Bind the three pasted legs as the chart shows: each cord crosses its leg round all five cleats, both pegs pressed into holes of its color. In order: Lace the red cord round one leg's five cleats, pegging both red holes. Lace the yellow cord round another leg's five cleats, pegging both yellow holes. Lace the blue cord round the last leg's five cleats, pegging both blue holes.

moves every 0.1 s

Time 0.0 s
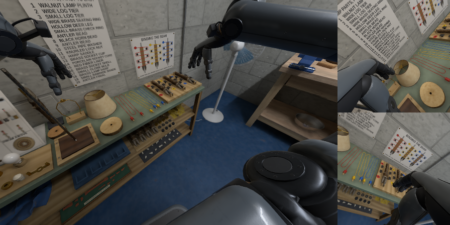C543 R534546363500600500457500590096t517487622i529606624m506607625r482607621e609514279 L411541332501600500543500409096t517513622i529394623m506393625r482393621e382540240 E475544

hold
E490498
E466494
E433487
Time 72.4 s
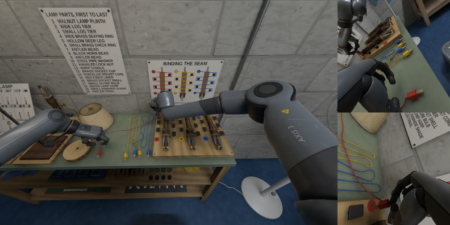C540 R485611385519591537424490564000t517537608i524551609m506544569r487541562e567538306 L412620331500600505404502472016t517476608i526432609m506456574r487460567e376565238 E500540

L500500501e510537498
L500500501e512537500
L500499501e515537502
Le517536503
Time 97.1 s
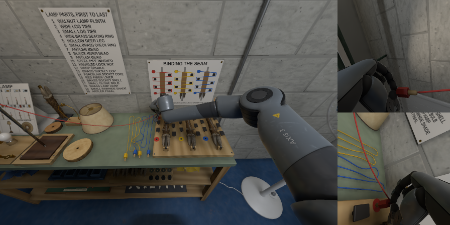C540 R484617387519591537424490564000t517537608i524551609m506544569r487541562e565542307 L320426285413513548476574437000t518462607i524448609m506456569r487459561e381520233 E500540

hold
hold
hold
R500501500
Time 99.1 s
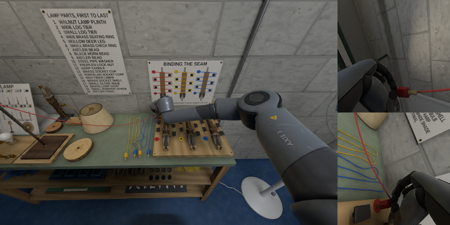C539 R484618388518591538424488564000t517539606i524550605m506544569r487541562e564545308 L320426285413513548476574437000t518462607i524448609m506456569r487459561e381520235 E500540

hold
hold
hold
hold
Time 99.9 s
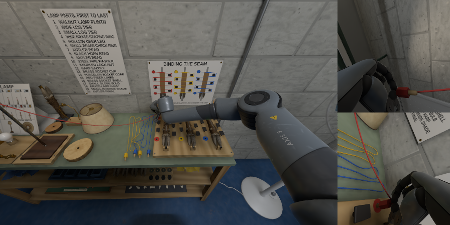C539 R484618388518591538424488564000t517539606i524550605m506544569r487541562e564545308 L320426285413513548476574437000t518462607i524448609m506456569r487459561e381520235 E500540

R506517500
hold
hold
R503517500
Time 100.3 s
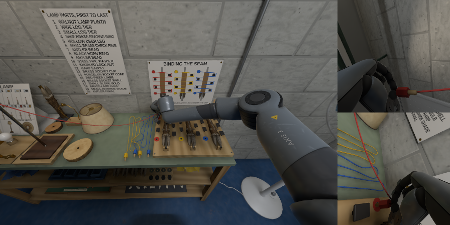C539 R485618388519591538424489564000t517538607i524550605m506544569r487541562e565545308 L320426285413513548476574437000t518462607i524448609m506456569r487459561e381520235 E500540

R502517500
R501517500
R501517499
R502517497
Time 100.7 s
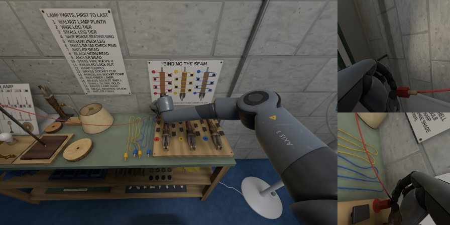C539 R484618388519591538424489564000t517538607i524550605m506544569r487541562e564545308 L320426285413513548476574437000t518462607i524448609m506456569r487459561e381520235 E500540

R502517496
R503518496
R504518497e501504500
R505518498
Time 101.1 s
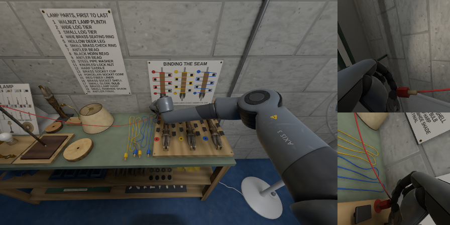C539 R484618387519591538424489564000t517538607i524550605m506544569r487541562e564544308 L320426285413513548476574437000t518462607i524448609m506456569r487459561e381520235 E500540

R506518500
R506519501
R504519502
R504519501 L501500506
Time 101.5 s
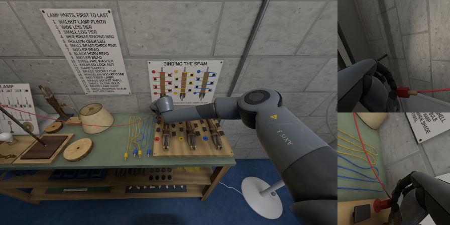C539 R484618388519591538424489564000t517538607i524550605m506544569r487541562e564544308 L320426285413513548476574437000t518462607i524448609m506456569r487459561e381520234 E500540

hold
hold
hold
hold
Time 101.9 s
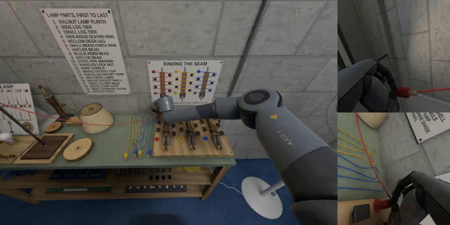C539 R484618388519591538424489564000t517538607i524550605m506544569r487541562e564544308 L320426285413513548476574437000t518462607i524448609m506456569r487459561e381520234 E500540

L500501504
hold
hold
hold
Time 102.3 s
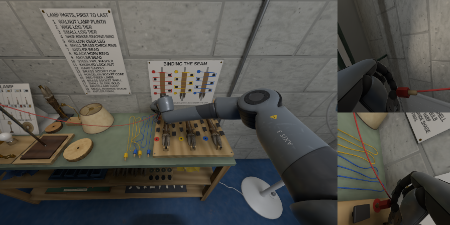C539 R484618388519591538424489564000t517538607i524550605m506544569r487541562e564544308 L320426285413513548476574437000t518462607i524448609m506456569r487459561e381520234 E500540

hold
hold
R503518498
hold
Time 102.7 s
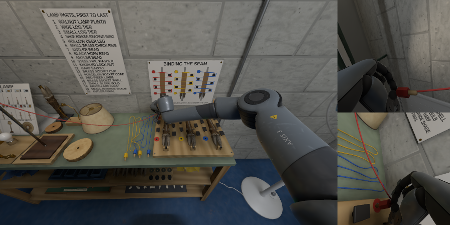C539 R484618388519591538424489564000t517538607i524550605m506544569r487541562e564544308 L320426285413513548476574437000t518462607i524448609m506456569r487459561e381520234 E500540

R504518499
R507517499
R507516499
hold
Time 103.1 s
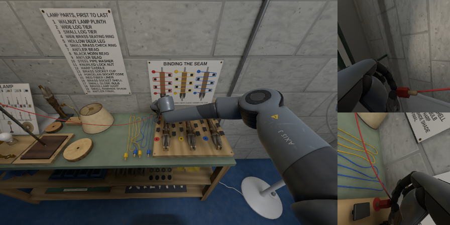C539 R485618388519591538424489564000t517538607i524550605m506544569r487541562e565544308 L320426285413513548476574437000t518462607i524448609m506456569r487459561e381520234 E500540

R503517500
R503517502
R501517501
R500517499
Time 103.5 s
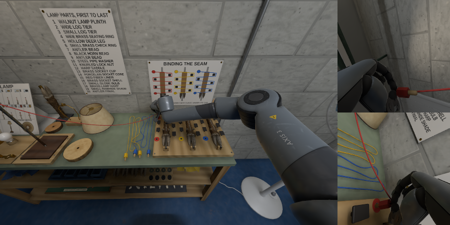C539 R484618389519591538424489564000t517538607i524550605m506544569r487541562e564544308 L320426285413513548476574437000t518462607i524448609m506456569r487459561e381520234 E500540

R501517498
R501517496
R501517494 L500501503
R503517494
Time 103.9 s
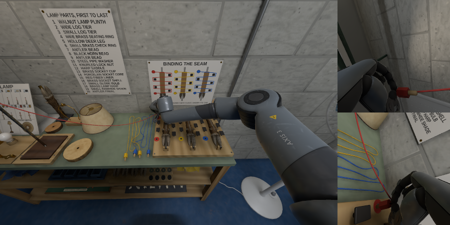C539 R484618387519591538424489564000t516538607i524550605m506544569r487541562e564544308 L320426285413513548476574437000t518462607i524448609m506456569r487459561e381520234 E500540

R505518496
R508518500
R507518502
R505518503
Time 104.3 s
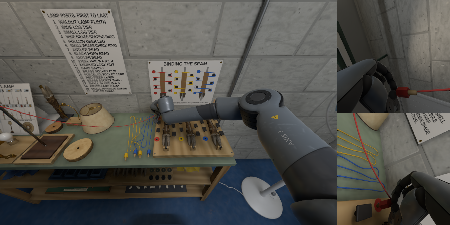C539 R484618387519591538424489564000t517538607i524550605m506544569r487541562e565544308 L320426285413513548476574437000t518462607i524448609m506456569r487459561e381520234 E500540

R504518502 L500501506
R504518501
hold
L501500504
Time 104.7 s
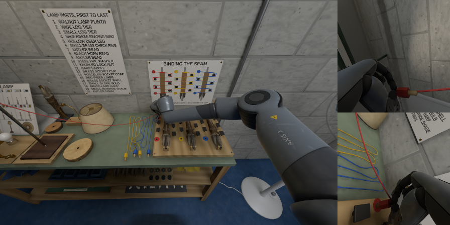C539 R485618388519591538424489564000t516538607i524550605m506544569r487541562e564544308 L320426285413513548476574437000t518462607i524448609m506456569r487459561e381520234 E500540

hold
hold
hold
R502518499 L500501504
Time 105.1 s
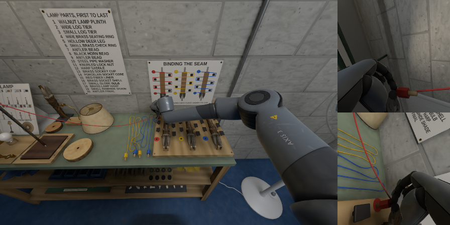C539 R485618388519591538424489564000t516538607i524550605m506544569r487541562e564544308 L320426285413513548476574437000t518462607i524448609m506456569r487459561e381520234 E500540

hold
hold
hold
hold
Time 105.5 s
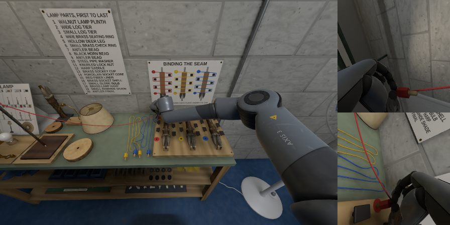C539 R484618388519591538424489564000t516538607i524549605m506544569r487541562e564544308 L320426285413513548476574437000t518462607i524448609m506456569r487459561e381520234 E500540

hold
hold
hold
R505517499
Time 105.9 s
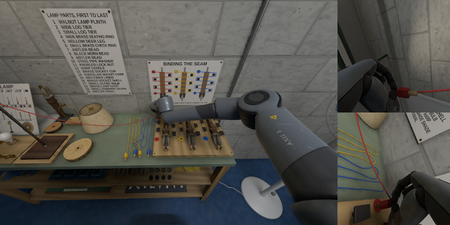C539 R484618388519591538424489564000t516538607i524549605m506544569r487541562e564544308 L320426285413513548476574437000t518462607i524448609m506456569r487459561e381520234 E500540

R507516500
hold
hold
R504516501
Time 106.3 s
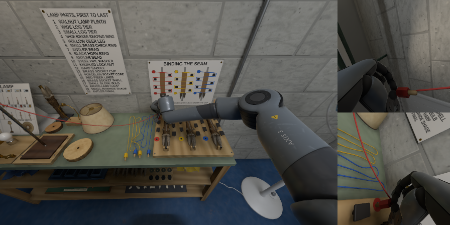C539 R485618388519591538424489564000t516538607i524549605m506544569r487541562e565544308 L320426285413513548476574437000t518462607i524448609m506456569r487459561e381520234 E500540

R503516502
R501517501 L501500505
R500516499
R500516497
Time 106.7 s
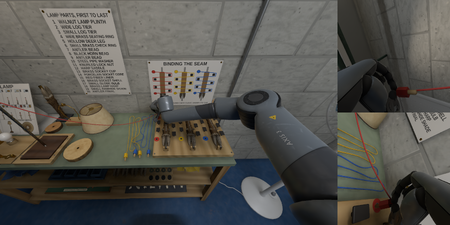C539 R484618389519591538424489564000t516538607i524549605m506544569r487541562e564545308 L320426285413513548476574437000t518462607i524448609m506456569r487459561e381520234 E500540

R500516495
R502517495 L499501503
R504517496
R506517498
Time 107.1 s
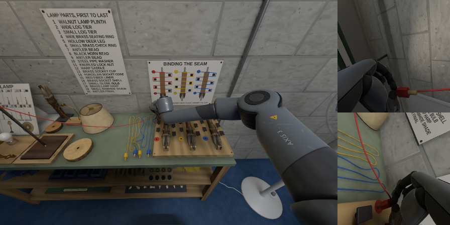C539 R484618387519591538424489564000t515538607i524549605m506544569r487541562e564545308 L320426285413513548476574437000t518462607i524448609m506456569r487459561e381520234 E500540

R508517500
R507518503 L501501505
R505518503 L501501506
R503518502
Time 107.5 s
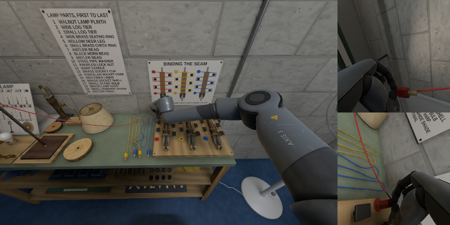C539 R485618388519591538424489564000t516538607i524548605m506544569r487541562e565545308 L320426285413513548476574437000t518462607i524448609m506456569r487459561e381520234 E500540

hold
R503517499
hold
L500501504
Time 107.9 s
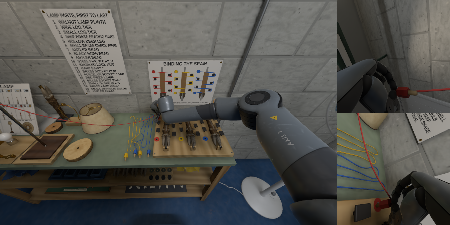C539 R485618388519591538424489564000t516538607i524548605m506544569r487541562e565545308 L320426285413513548476574437000t518462607i524448609m506456569r487459561e381520234 E500540

Re498504500
R502517499
hold
hold
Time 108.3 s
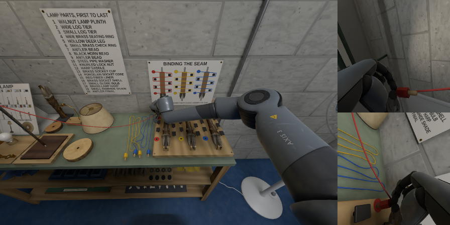C539 R484618388519591538424489564000t516538607i524548605m506544569r487541562e564544308 L320426285413513548476574437000t518462607i524448609m506456569r487459561e381520234 E500540

hold
hold
hold
hold
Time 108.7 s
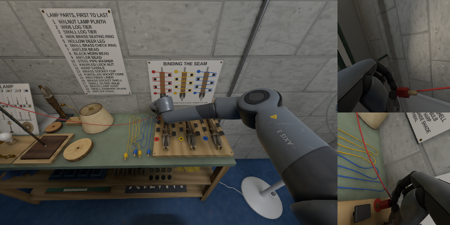C539 R484618388519591538424489564000t516538607i524548605m506544569r487541562e564544308 L320426285413513548476574437000t518462607i524448609m506456569r487459561e381520234 E500540

hold
hold
hold
hold
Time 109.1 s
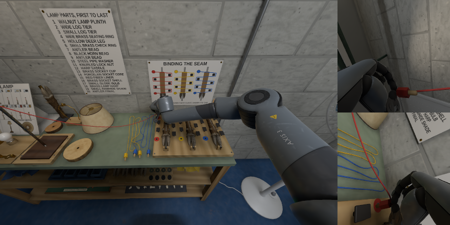C539 R484618388519591538424489564000t516538607i524548605m506544569r487541562e564544308 L320426285413513548476574437000t518462607i524448609m506456569r487459561e381520234 E500540

hold
hold
hold
hold
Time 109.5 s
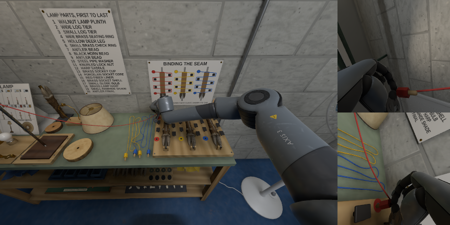C539 R484618388519591538424489564000t516538607i524548605m506544569r487541562e564544308 L320426285413513548476574437000t518462607i524448609m506456569r487459561e381520234 E500540

hold
R504517500
hold
hold
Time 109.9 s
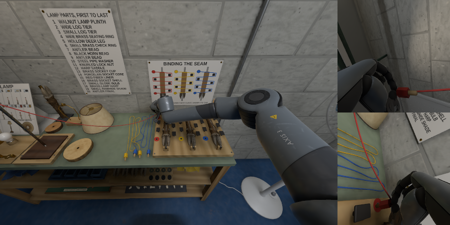C539 R485618388519591538424489564000t516538607i524548604m506544569r487541562e564544308 L320426285413513548476574437000t518462607i524448609m506456569r487459561e381520234 E500540

hold
hold
hold
hold
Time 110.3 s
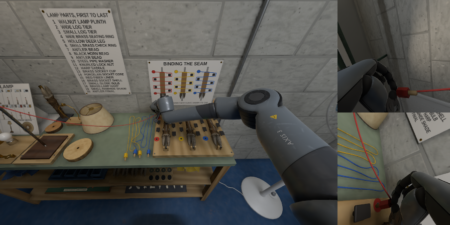C539 R485618388519591538424489564000t516538607i524548604m506544569r487541562e564544308 L320426285413513548476574437000t518462607i524448609m506456569r487459561e381520234 E500540

hold
hold
hold
hold
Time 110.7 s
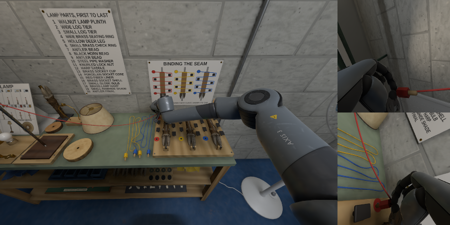C539 R485618388519591538424489564000t516538607i524548604m506544569r487541562e564544308 L320426285413513548476574437000t518462607i524448609m506456569r487459561e381520234 E500540

hold
hold
hold
R503517499
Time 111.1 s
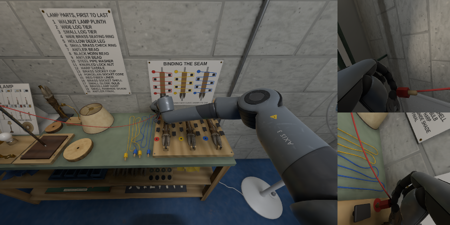C539 R485618388519591538424489564000t516538607i524548604m506544569r487541562e564544308 L320426285413513548476574437000t518462607i524448609m506456569r487459561e381520234 E500540

hold
hold
hold
hold
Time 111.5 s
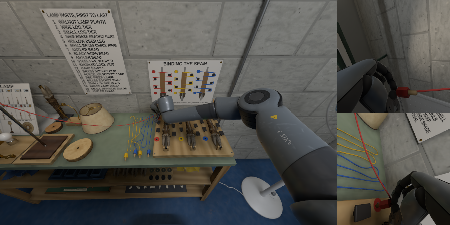C539 R485618388519591538424489564000t516538607i524548604m506544569r487541562e564544308 L320426285413513548476574437000t518462607i524448609m506456569r487459561e381520234 E500540

hold
hold
hold
hold
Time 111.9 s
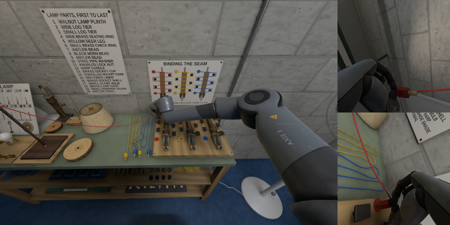C539 R485618388519591538424489564000t516538607i524548604m506544569r487541562e564544308 L320426285413513548476574437000t518462607i524448609m506456569r487459561e381520234 E500540

hold
hold
hold
hold
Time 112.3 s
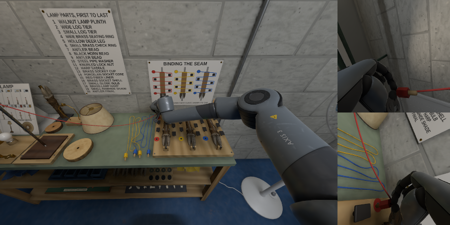C539 R485618388519591538424489564000t516538607i524548604m506544569r487541562e564544308 L320426285413513548476574437000t518462607i524448609m506456569r487459561e381520234 E500540

hold
R502515499
R502512499
R502507500
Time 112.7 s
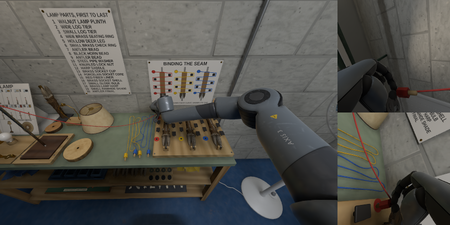C539 R484618388519591538424489564000t516538607i524548605m506544569r487541562e564544308 L320426285413513548476574437000t518462607i524448609m506456569r487459561e381520234 E500540

R501503501
R500498501
R498495500
R498494500
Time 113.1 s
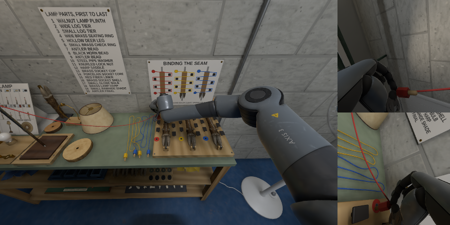C540 R484616387520591537424490564000t515538608i524549607m506544569r487541562e564542307 L320426285413513548476574437000t518462607i524448609m506456569r487459561e381519233 E500540

R498494500
hold
R499499500
hold
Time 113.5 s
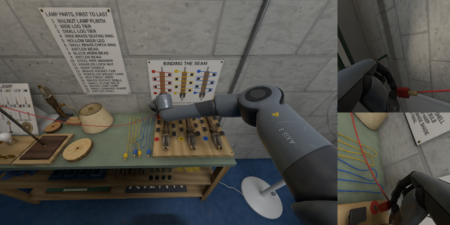C540 R483615387520591537424490564000t515538608i524549607m506544569r487541562e563541307 L320426285413513548476574437000t518462607i524448609m506456569r487459561e381519233 E500540

hold
hold
hold
R499499500
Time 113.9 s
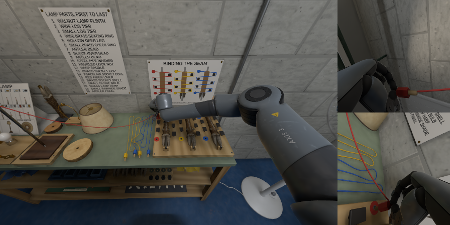C540 R483615387520591537424490564000t515538608i524549607m506544569r487541562e563541307 L320426285413513548476574437000t518462607i524448609m506456569r487459561e381519233 E500540

R497499500
R497500501
R499501501
R500502501
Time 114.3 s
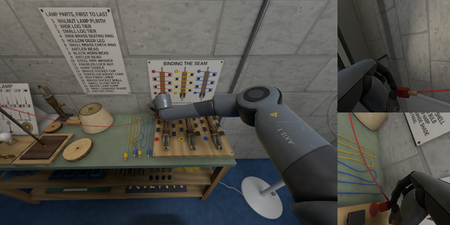C540 R483615388520591537424490564000t515538608i524549607m506544569r487541562e562541307 L320426285413513548476574437000t518462607i524448609m506456569r487459561e381519233 E500540

R500502502
R500503502
R500502502
R501502502
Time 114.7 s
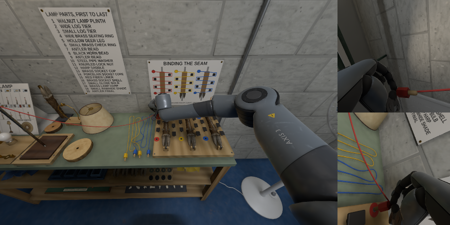C540 R482616388520591537424490564000t515538608i524549607m506544569r487541562e562542307 L320426285413513548476574437000t518462607i524448609m506456569r487459561e381519233 E500540

R501502502
R500502502
R500502501
R500502501
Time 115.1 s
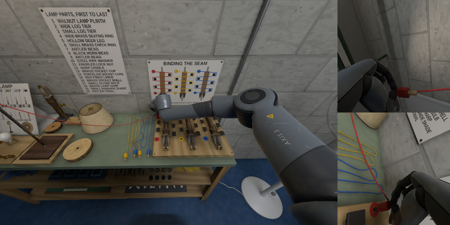C540 R482617389520591537424490564000t515538608i524549607m506544569r487541562e561543307 L320426285413513548476574437000t518462607i524448609m506456569r487459561e381519233 E500540

R500502500
R501501498
R503501496
R504500496e506496499
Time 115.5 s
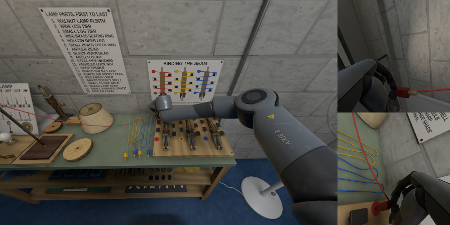C540 R483618388520591537424490564000t515538608i524549607m506544569r487541562e562544307 L320426285413513548476574437000t518462607i524448609m506456569r487459561e381519233 E500540

R504500496e505495499
hold
hold
hold
